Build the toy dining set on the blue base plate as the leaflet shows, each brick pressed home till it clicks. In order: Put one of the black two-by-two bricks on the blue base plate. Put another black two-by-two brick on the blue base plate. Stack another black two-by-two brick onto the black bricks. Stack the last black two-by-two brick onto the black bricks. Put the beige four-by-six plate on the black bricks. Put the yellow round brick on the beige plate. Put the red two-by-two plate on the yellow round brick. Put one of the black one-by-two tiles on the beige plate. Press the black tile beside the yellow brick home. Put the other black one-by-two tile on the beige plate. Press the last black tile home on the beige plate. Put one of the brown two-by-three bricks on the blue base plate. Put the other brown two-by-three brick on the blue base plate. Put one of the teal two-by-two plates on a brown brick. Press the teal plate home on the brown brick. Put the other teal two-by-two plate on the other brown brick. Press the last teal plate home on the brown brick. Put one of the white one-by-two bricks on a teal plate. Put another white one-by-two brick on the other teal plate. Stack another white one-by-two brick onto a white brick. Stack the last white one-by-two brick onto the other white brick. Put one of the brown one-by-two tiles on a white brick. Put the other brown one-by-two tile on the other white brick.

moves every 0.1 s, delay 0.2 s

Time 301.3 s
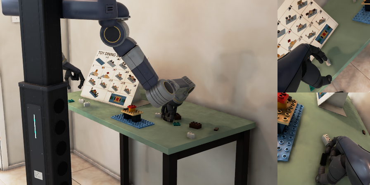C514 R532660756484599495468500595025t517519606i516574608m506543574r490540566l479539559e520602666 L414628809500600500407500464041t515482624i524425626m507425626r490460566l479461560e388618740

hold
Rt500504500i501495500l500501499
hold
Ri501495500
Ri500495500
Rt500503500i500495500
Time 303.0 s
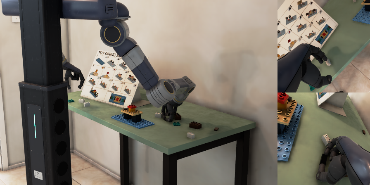C514 R532660756484598494468500595016t517525606i518567608m506543568r490540561l479540555e520602666 L413628809500600500407500464041t515482624i524425626m507425626r490460566l479461560e388618740

R497483499500502500500
R494479498500506500500r499501499
R489479496500511500500
R485482495500515500500
R483485494500518500500e477510484
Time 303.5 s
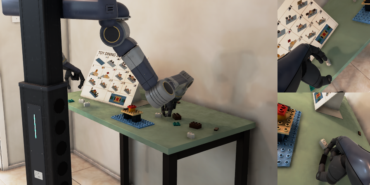C514 R530652755483598495474500597016t517525607i518567608m506544566r490541559l478541553e519602663 L414628809500600500407500464041t515482624i524425626m507425626r490460566l479461560e388618740

R482488494500518500500
R481491494500518500500
R482493494499518501500
R482494494499518501500
R482494495500518500500e477504489
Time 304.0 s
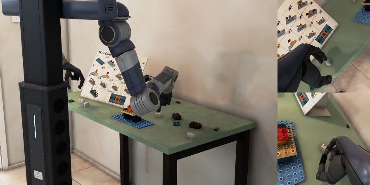C514 R521646752483598502508500600016t517525607i518567608m506544566r490542559l478541553e504609655 L413628809500600500407500464041t515482624i524425626m507425626r490460566l479461560e388618740

R483495495500518499500e495495482
R483497493499518500500e503491481
R482497493500518501500e507490483
R481497494500518501500e510491487
R481499494499518500500e509494493
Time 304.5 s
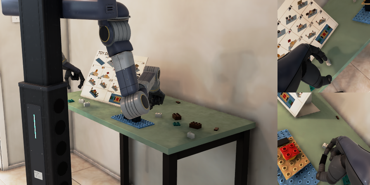C514 R510643750484598508545500589016t517525607i518567608m506544566r490542559l478541553e495608646 L413628809500600500407500464041t515482624i524425626m507425626r490460566l479461560e388618740

R482499495500518500500e506497498
R482499495500519500500e506499502
R483500494500518500500e508500506
R485501495500516500500e507502509
R488502496500513500500e505503510
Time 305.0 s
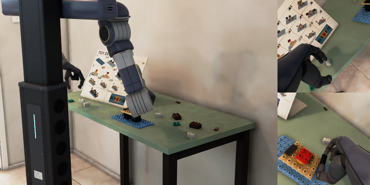C514 R501642747487598512571500571016t517525607i518567608m506544566r490542559l478541553e499606644 L413628809500600500407500464041t515482624i524425626m507425626r490460566l479461560e388618740

R492504497500508500500e505501507
R496505498500504500500e504500504
R498503499e502500502
hold
hold
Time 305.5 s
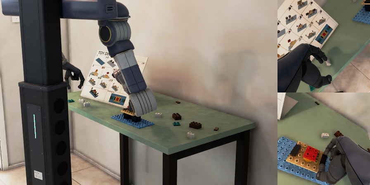C514 R497644746490598514582500558016t517525607i518567608m506544566r490542559l478541553e502606648 L413628809500600500407500464041t515482624i524425626m507425626r490460566l479461560e388618740

R501500498505498504500e515488489
R501501498510496508500t500504498i500494498e527476480
R501502498507496506500t500507497i501491497m500500499r500501499e522480486
R500502498503498502500m500500498r500501498l500501499e513490497
R499503499t501508497i502490496m500500497l500501498e509495502
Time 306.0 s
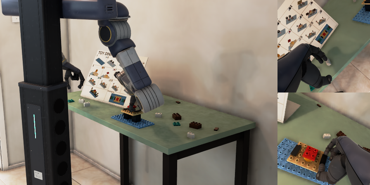C514 R497645746483596522580500561016t517525607i517567608m506544566r490542559l478541553e508601644 L413628809500600500407500464041t515482624i524425626m507425626r490460566l479461560e388618740

R499503500r500501498e508497503
R499504500t500508497e508497504
R500505499e507497504
R500504499e507496504
R500504499e507497504
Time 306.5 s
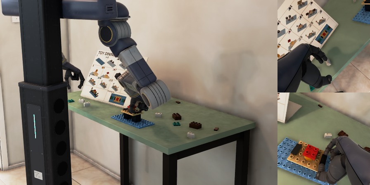C514 R497646746482595523579500561016t518525607i518567608m506544563r490543557l478542551e514598644 L413628809500600500407500464041t515482624i524425626m507425626r490460566l479461560e388618740

Re504499503
hold
R500503499e503499502
Re506497504
R500502499
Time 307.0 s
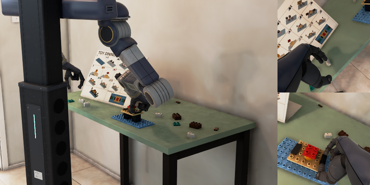C514 R497647746482595524579500561016t518525607i518567608m506544563r490543557l478542551e517596645 L413628809500600500407500464041t515482624i524425626m507425626r490460566l479461560e388618740

hold
hold
R500500499500500500500
hold
hold
R499500499
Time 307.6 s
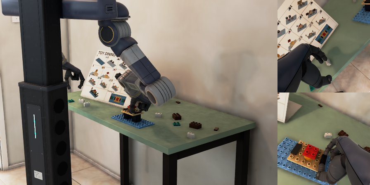C514 R497646746481595523579500562016t518525607i518567608m506544563r490543557l478542551e519595646 L413628809500600500407500464041t515482624i524425626m507425626r490460566l479461560e388618740

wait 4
Rt500506498i501493498
R500500500t500502499i500498499
Rt500499500i500501500
Rt500497500i500503500
Rt500496500i500504500
Rt499495500i499506500m500500501
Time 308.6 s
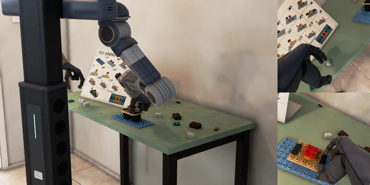C514 R497646746481595523579500561016t518525607i518567608m506544563r490543557l478542551e519595646 L413628809500600500407500464041t515482624i524425626m507425626r490460566l479461560e388618740

Rt499494500i499507499m500499505r500498503l500500503
Rt498495500i498506500m500498507r500499503l501498505
Ri499504500m500499507r500498506l500499503
Rt499498500i499500500m500500506r500499505l501498504
Rt499502499i500498499r500499506l501499504
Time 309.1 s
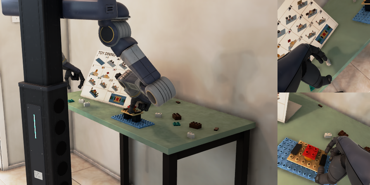C514 R497646746481595523579500561026t517518607i517575608m506543568r490542559l478541554e519595646 L413628809500600500407500464041t515482624i524425626m507425626r490460566l479461560e388618740

R499500499t500505499i501494499m500501500r500500502l501499502
Rt500508499i501492498m500500497r500500497l500501498
Rt501508499i501493498r500500497l501500497
R499499499t500498501i499504501m500500503r500500502l500500502
R498496498499500499500t501495501i499506502r500499503l500499503e504499504
